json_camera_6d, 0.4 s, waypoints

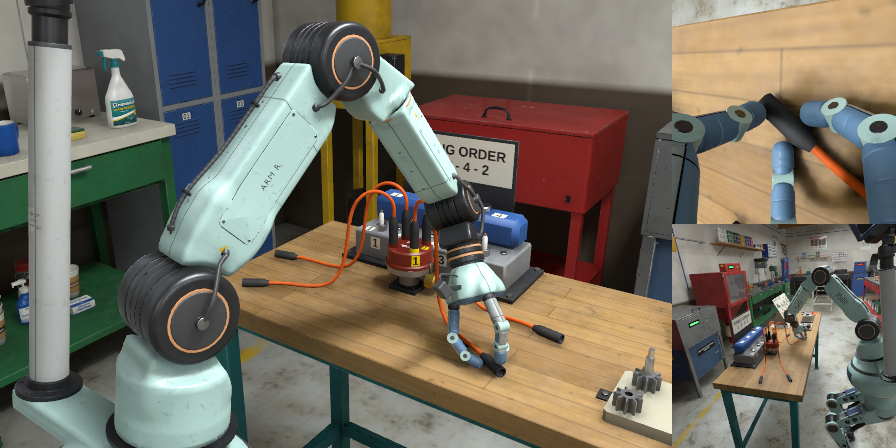R 247 210 1031, 21 95 -21, -27 26 93, 30, tips 0 -24 146, 20 11 146, -20 11 146. Base. Camera 1392, -2 -93 -36
{"arm": {"position": [0.247, 0.210, 1.031], "rotation": [-0.938, 0.142, -0.315, -0.272, 0.260, 0.926], "gripper": 0.030, "thumb": [0.000, -0.024, 0.146], "index": [0.020, 0.011, 0.146], "middle": [-0.020, 0.011, 0.146]}, "base": [0.000, 0.000, 0.000]}

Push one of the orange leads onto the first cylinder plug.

{"arm": {"position": [0.247, 0.214, 1.031], "rotation": [-0.938, 0.142, -0.315, -0.272, 0.261, 0.926], "gripper": 0.016, "thumb": [0.000, -0.024, 0.147], "index": [0.008, 0.005, 0.147], "middle": [-0.008, 0.005, 0.147]}, "base": [0.000, 0.000, 0.000]}
